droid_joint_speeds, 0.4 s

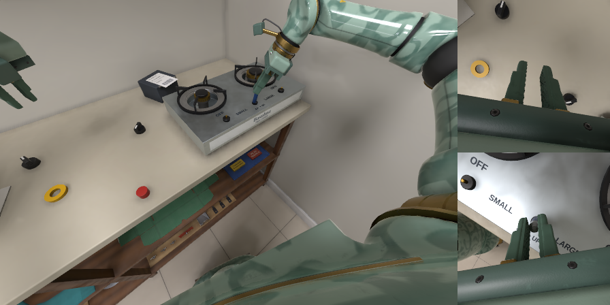R joints 114 59 -97 90 -96 87 -56, 578 -297 133, 20 36 -91, 87 -49 -1, 13. L joints 138 32 -123 81 -113 99 56, 629 288 210, 28 29 -91, 71 -70 0, 20. Torso joints 245. Base. Camera 174 -28 411, 55 -23 -80, -38 -93 0

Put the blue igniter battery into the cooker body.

[0.00, -0.02, 0.01, 0.02, -0.01, -0.01, 0.04, 1.00, 0.00, 0.00, 0.00, 0.00, 0.00, 0.00, 0.00, 0.82, 0.000, 0.000, 0.000, 0.000]
